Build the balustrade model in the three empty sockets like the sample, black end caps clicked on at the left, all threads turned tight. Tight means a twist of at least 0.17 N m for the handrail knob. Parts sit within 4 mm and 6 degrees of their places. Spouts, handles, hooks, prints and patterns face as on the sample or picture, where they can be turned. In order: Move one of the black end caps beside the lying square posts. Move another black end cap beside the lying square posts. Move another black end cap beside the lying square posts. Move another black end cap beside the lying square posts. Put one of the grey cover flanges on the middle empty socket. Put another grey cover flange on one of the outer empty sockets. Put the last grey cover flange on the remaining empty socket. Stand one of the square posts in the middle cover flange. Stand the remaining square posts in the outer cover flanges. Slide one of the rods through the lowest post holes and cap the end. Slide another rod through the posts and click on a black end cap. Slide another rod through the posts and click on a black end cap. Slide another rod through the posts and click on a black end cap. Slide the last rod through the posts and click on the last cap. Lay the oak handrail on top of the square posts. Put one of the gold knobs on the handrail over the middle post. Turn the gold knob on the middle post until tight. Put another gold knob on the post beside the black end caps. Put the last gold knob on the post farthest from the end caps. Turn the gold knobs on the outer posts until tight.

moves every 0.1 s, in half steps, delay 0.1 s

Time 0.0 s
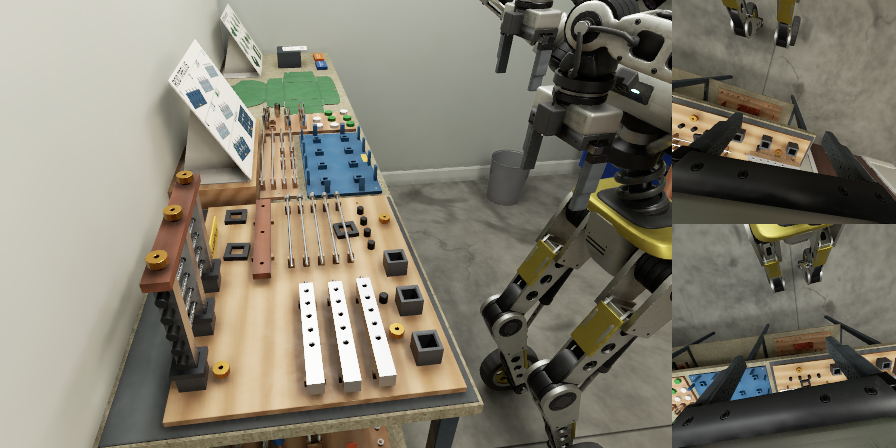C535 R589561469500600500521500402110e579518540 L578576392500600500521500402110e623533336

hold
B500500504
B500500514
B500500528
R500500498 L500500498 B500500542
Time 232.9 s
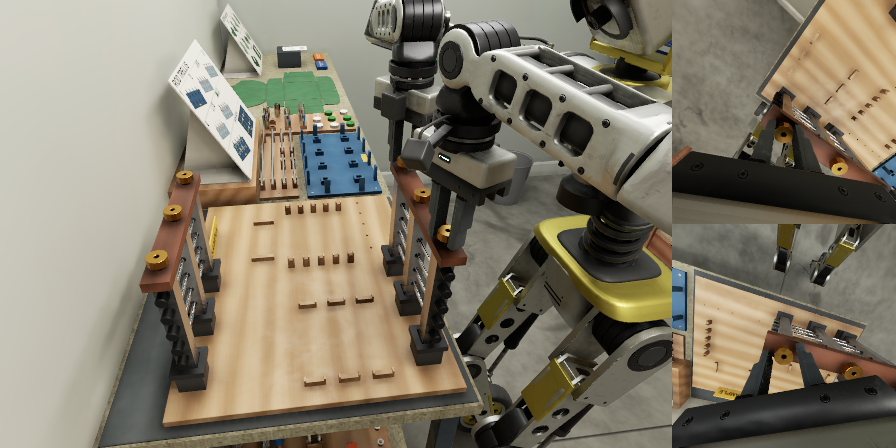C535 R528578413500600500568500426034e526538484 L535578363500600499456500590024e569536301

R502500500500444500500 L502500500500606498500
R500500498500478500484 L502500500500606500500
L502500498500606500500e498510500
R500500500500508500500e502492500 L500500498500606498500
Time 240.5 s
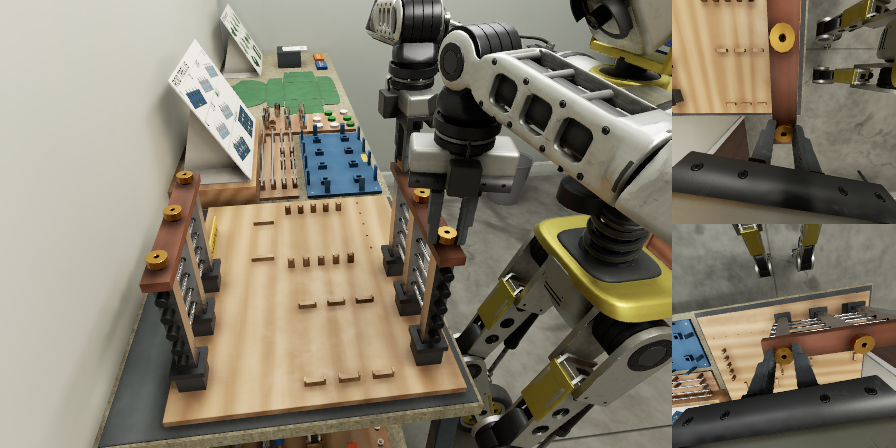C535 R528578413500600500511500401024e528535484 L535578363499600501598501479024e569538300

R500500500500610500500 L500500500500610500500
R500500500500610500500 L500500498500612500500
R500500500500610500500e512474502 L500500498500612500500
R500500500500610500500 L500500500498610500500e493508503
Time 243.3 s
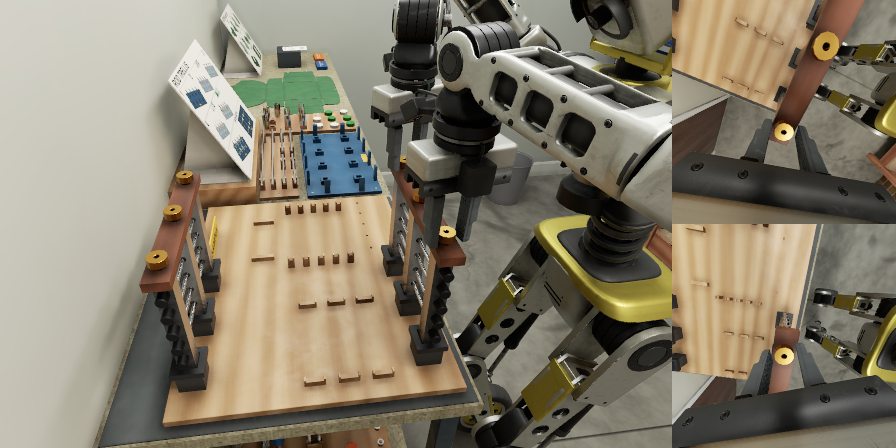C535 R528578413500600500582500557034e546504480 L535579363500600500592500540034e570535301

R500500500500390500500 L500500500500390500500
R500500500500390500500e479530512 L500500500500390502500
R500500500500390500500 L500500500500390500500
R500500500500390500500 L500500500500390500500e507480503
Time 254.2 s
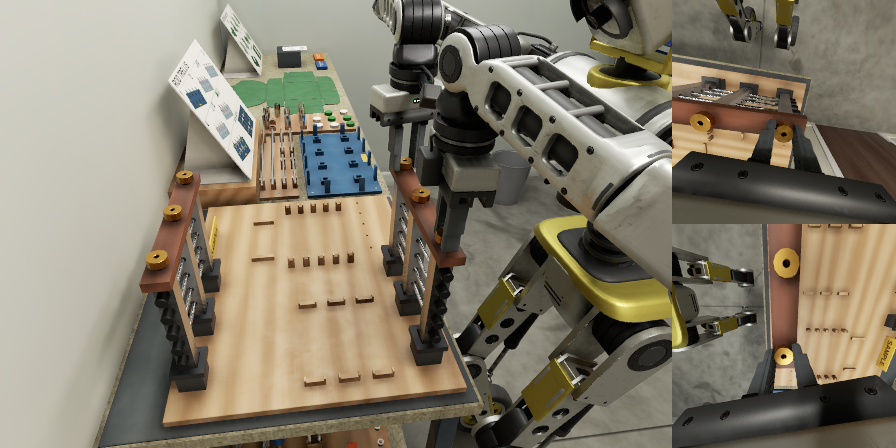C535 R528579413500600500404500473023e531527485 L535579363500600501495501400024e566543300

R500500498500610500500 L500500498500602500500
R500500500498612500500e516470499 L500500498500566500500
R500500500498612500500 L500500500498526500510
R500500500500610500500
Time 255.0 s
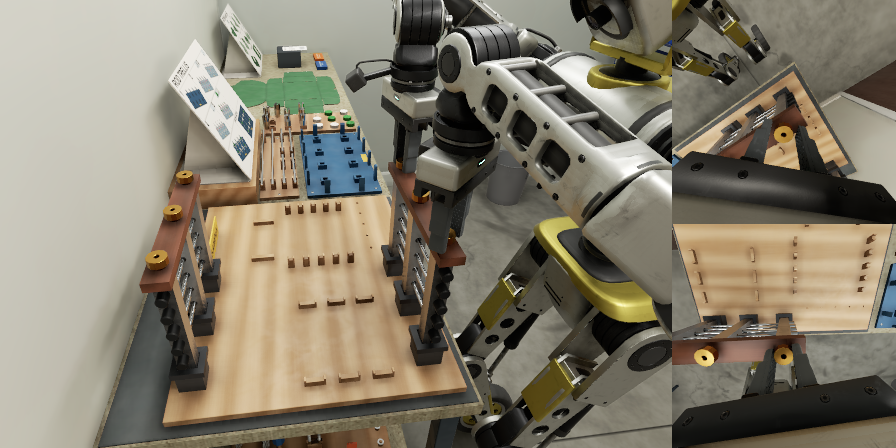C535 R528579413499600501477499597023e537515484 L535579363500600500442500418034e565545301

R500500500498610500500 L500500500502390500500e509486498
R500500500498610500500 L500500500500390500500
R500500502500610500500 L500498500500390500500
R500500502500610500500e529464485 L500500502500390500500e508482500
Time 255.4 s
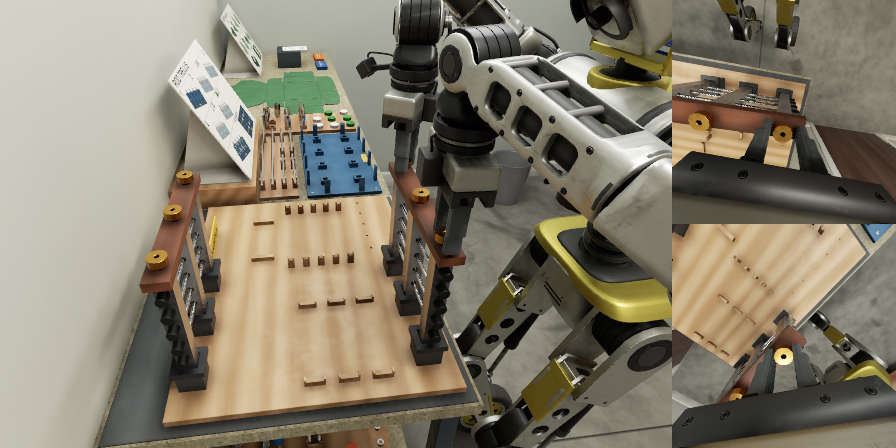C535 R528579413500600500554500584023e542509482 L535579363500600500517500401034e567542300

R500500502500604500500 L500500500502390500500
R500500502500566500500 L500500500500390500500
R500500502500524500510 L500500500500390500500
L498500502500390500500e508482500
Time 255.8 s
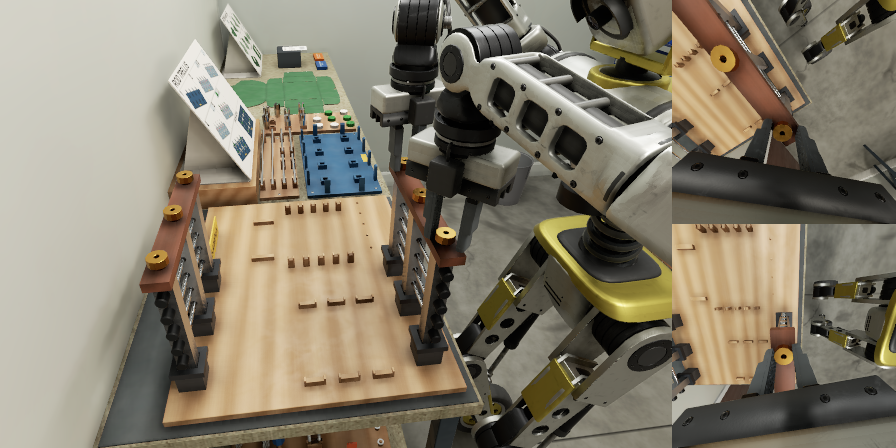C535 R528579413500600500595500531023e547503479 L535579363500600500583500444034e568539300

R500498500500492500500 L500500500500390500500
R500498498500454500500 L500500500500390500500
R500500500500414498500 L500500500500390500500
R500502500500394498500 L500500500500390500500e508482502
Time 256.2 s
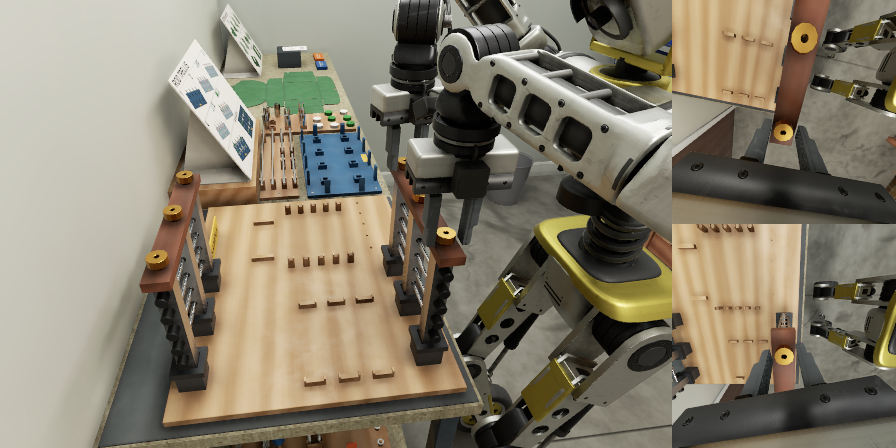C535 R528579413499600500591500542033e547504480 L535579363500600500598500521034e569536300

R500500500500392500500 L500500500500390500500
R500500500500390500500 L500500500500390500500
R500500500500390500500e480528510 L500500500500388500500
R498500500500390500500 L500500500500388502500
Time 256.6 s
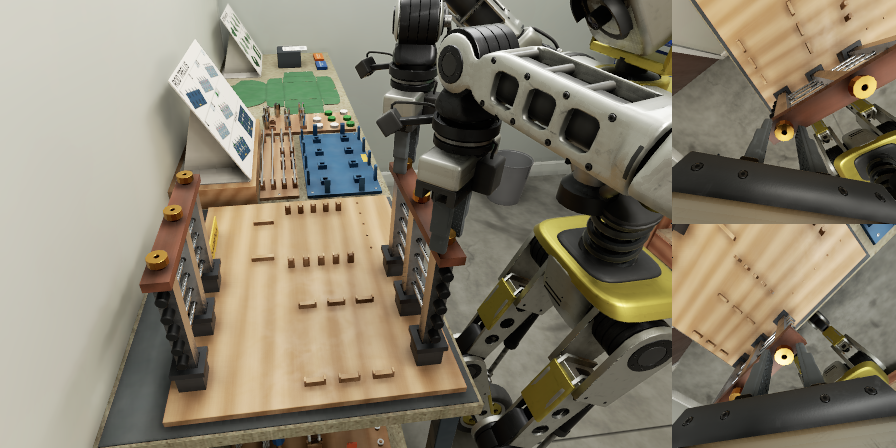C535 R528579413500600501535499594033e540511483 L535579363500600500553500585034e571533301

R500500500500390500500 L500500500500390502500e509478504
R500500500498390500500 L500500500500390500500
R500500500500390500500 L500498500500390498500
R500502500500390500500 L500500500500390500500
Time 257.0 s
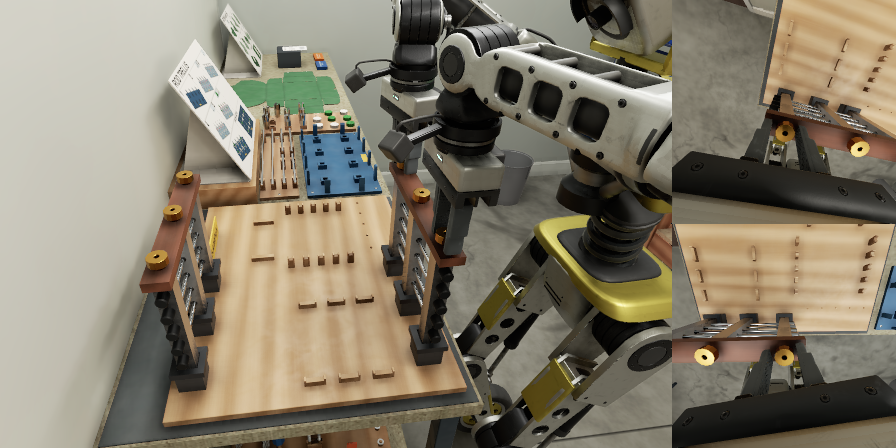C535 R528579413500600500457500590033e536517484 L535579363500600500475500597034e572529301

R500502500500390500500e487524504 L500500500500390500500e509480504
R500500500500390500500 L500500500500390500500
R502500500500390500500 L500498500500398500500
R500500500500390500500 L500500500500434500500
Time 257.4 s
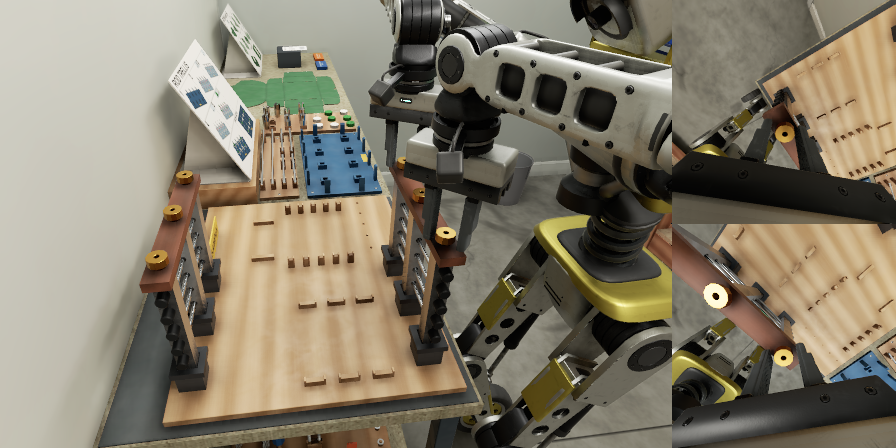C535 R528579413500600500405500531033e533523485 L535579363500600500413500549034e574525302

R500500500500390500500 L500500500500474500484
R500500500500390500500e490522498
R500500500500390500500 L500500500500508500500
R500500500500390500500 L500500500500546500500
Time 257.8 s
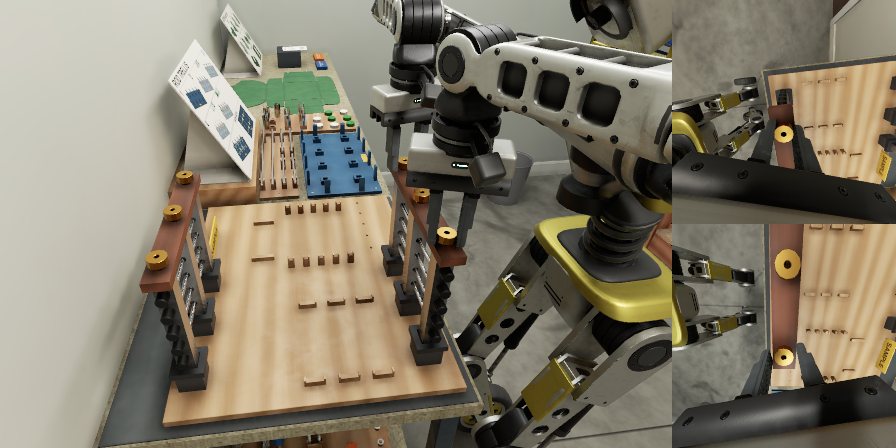C535 R528579413500600500412500453033e530529485 L535579363500600500402500521024e575524302

R500500500500390500500 L500500500500586500500e494510497
R500500498500390500500 L500500500500606500492
R502500498500390500500 L500500500500610500500
R500502500500390500500e493520495 L500500500500610500500
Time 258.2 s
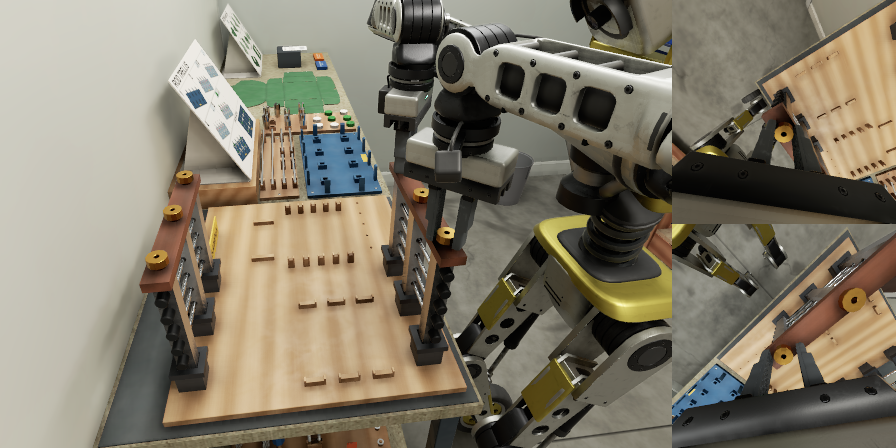C535 R528579413500600499473499404033e528534485 L535579363500600500426500567024e573526302

R500500500502390500500 L500500500500610500500
R500500500502390500500 L502500498500612500500e496514497
R500500500500396500500e498506498 L502500498500612500500
R500500500500434500500 L500500498500610500500
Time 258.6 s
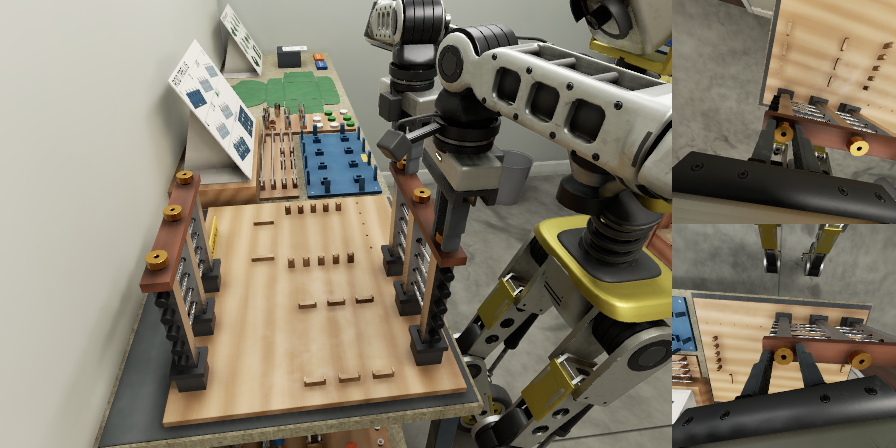C535 R528579413500600500550500414033e526539483 L535579363499600500497500600024e572530301

R500500500500476500484 L500500498500610498500
L500500498500610498500
R500500500500508500500 L502500498500610500500e494512501
R500500500500544500500 L502500498500610500500
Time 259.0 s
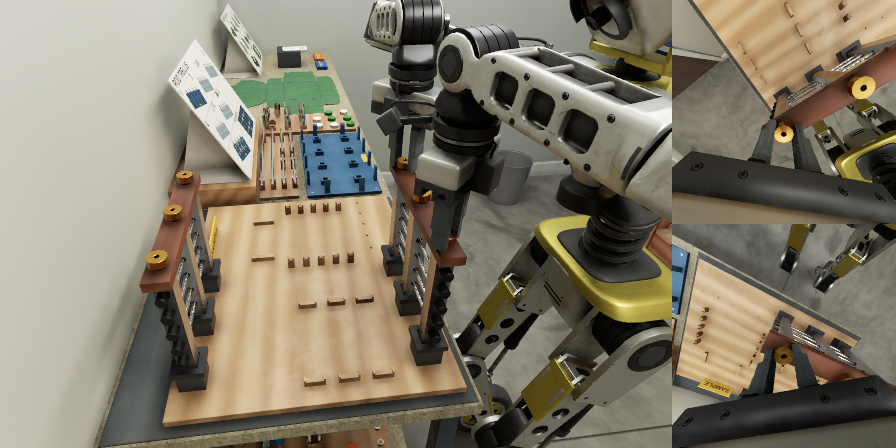C535 R528579413500600500573500432024e526539484 L535579363499600500570500571024e570534301

R502500500500586500500 L500500498500610500500
R500500500500606500492e509476506 L500500498500610498500
R500500498500610500500 L500500498500610498500e494512501
R500500498500610500500 L502500498500610500500
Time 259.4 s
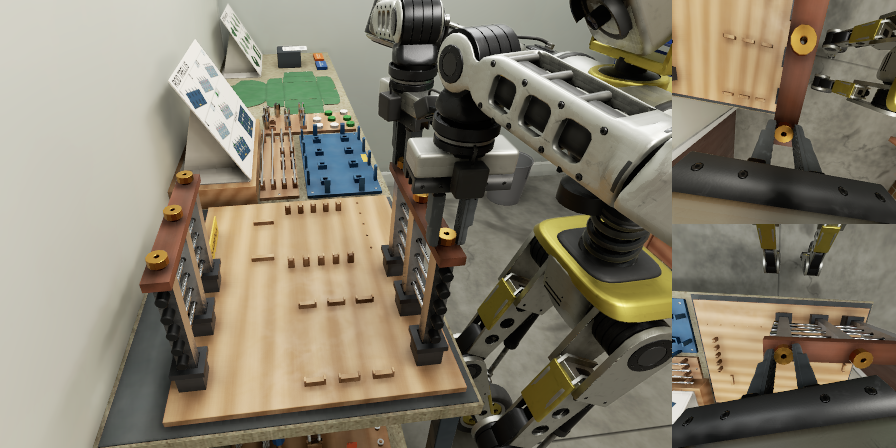C535 R528579413500600500530500405024e527536484 L535579363499600500600501499024e569537300

R502500498500610500500 L502500498498610500500
R502500498500610500500 L500500498498612500500
R500500498498610500500e511474504 L500500500498612500500e493510503
R500500498498610500500 L500500500498610500500
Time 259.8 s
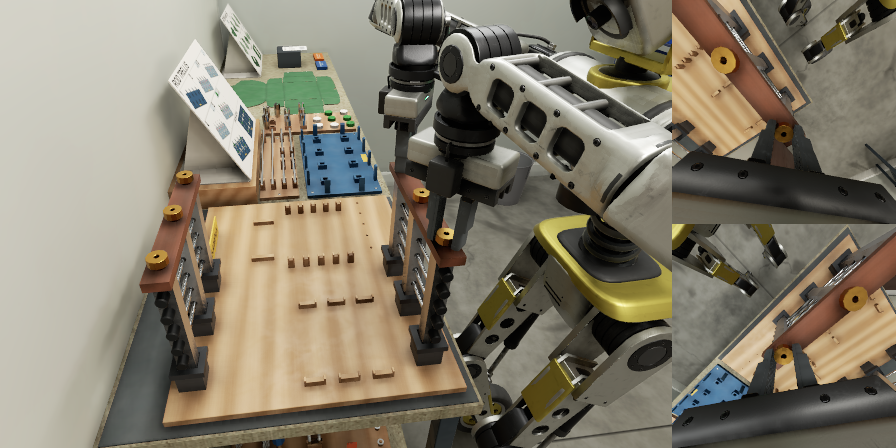C535 R528579413500600500452500412024e529531485 L535579363499600501569501427024e568541300

R500500498498610500500 L500500500498610500500
R500500498500610500500 L500500498498610498500
R500500498500610500500e515472499 L500500498500610500500e496510501
R500500498498610500500 L500500500500610500500
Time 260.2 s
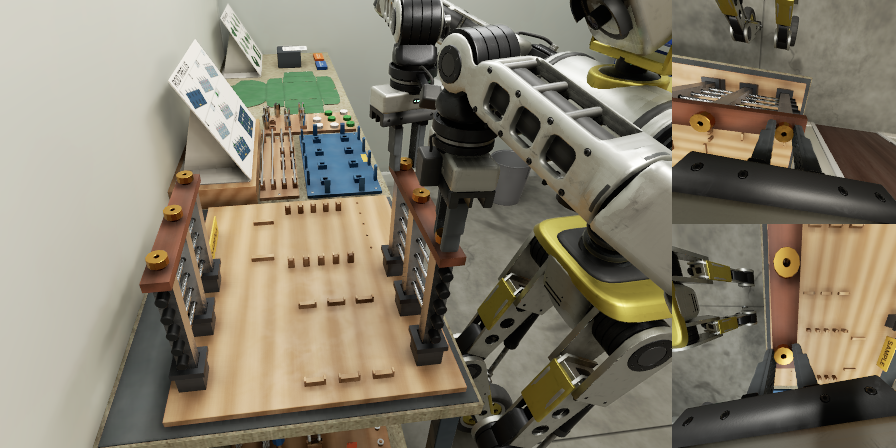C535 R528579413500600500404500473024e531526485 L535579363500600500495500400024e566544300

R500500498498612500500 L500500500500604500500
R500500498500612500500e517470497 L500500500500566500500
R500500498500610500500 L500500500500526500510
R500500498500610500500
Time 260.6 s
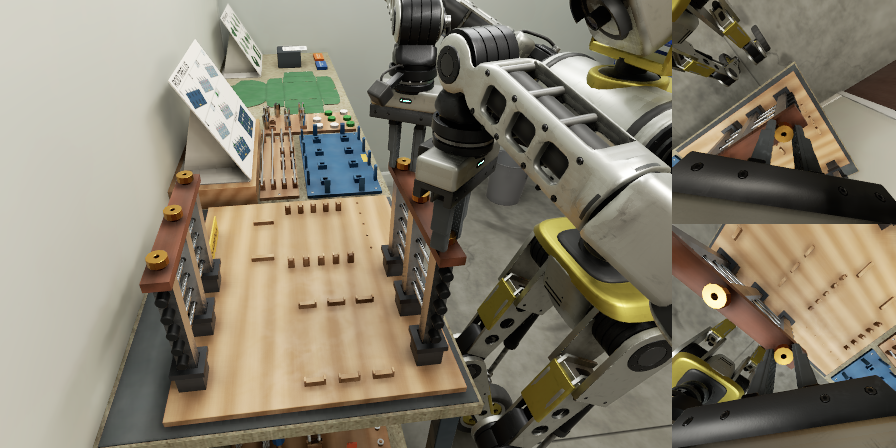C535 R528579413500600500414500551024e535520485 L535579363500600500434500425024e565546301

R500500500498602500500
R500500500498566500500
hold
hold
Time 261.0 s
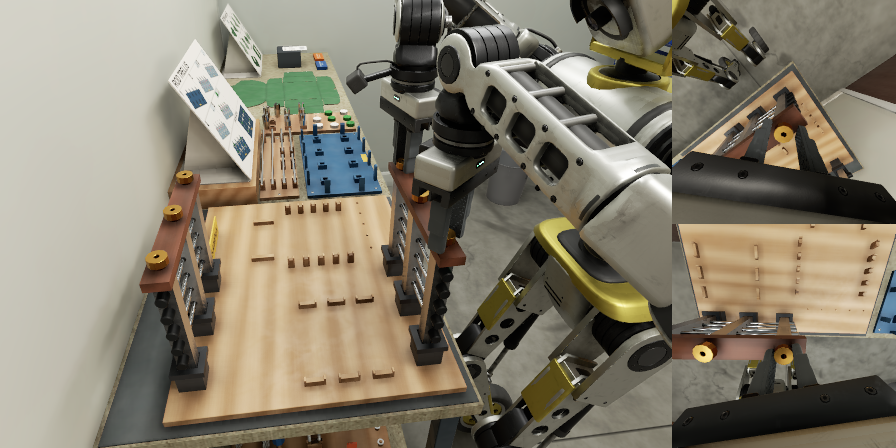C535 R528579413499600500465499594024e538515484 L535579363500600500432500427034e565546301

hold
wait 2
R500500500498546500500e511482496 L500500500500454500500e504488499
R500500500498590500500 L500500500500410500500
R500500500500608500500 L500500500500392500500
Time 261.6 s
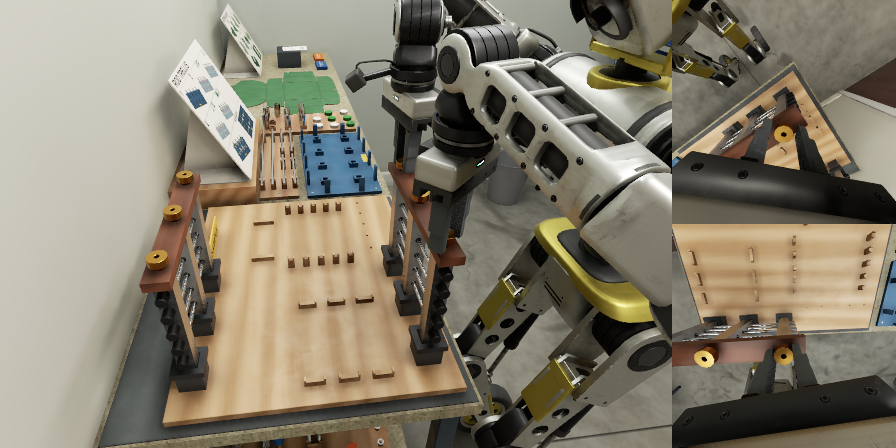C535 R528579413500600500478500598024e539513483 L535579363500600500441500419034e565545301

R500500500500610500500 L500500500500390500500
R498500502498610500500 L500500500500390500500e508482500
R500500502500610500500e531466486 L500500500500390500500
R500500502500610500500 L500500500500390500500
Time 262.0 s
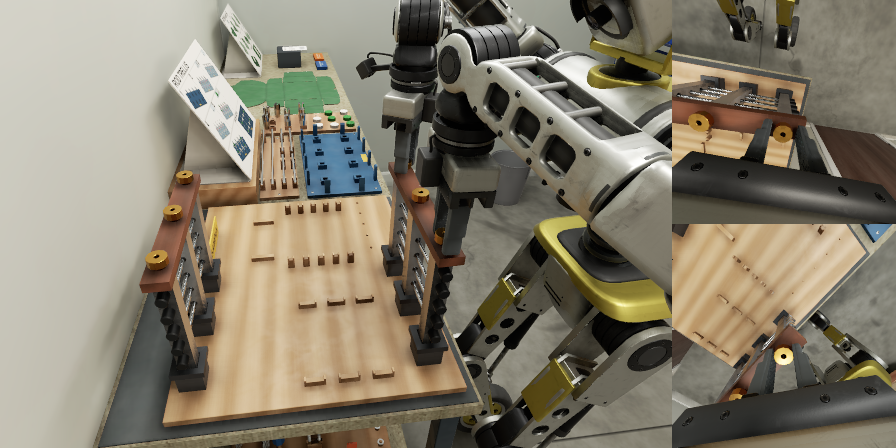C535 R528579413500600500555500584024e544507481 L535579363500600500517500401034e567542300

R500500500500604500500 L500500500500390500500
R500500500500566500500 L500500500500390500500
R500500500500524500510 L500500502500390500500e506486499
L500500500500388500500
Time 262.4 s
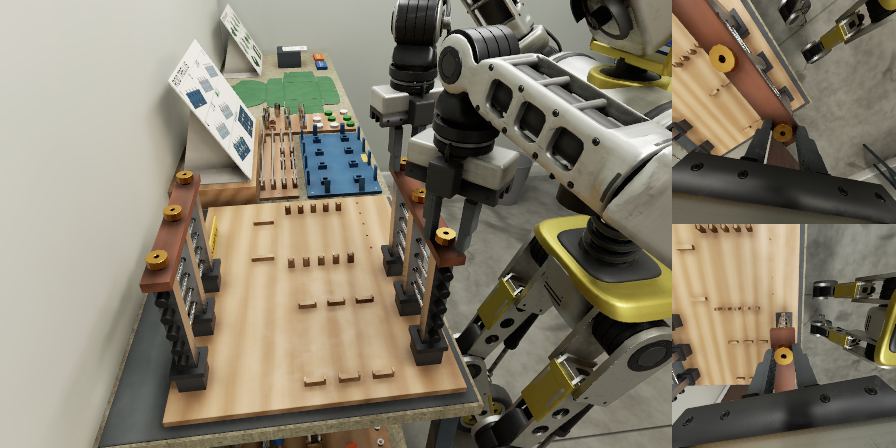C535 R528579413500600500595500531024e549501478 L535579363500600500583500444034e568539300

R500500500500492500500 L500500500500388500500
R500500500500454500500 L500498500500390500500e508482500
R500500500500414500500 L500500500500390500500
R500500502500394500500 L498500500500390502500
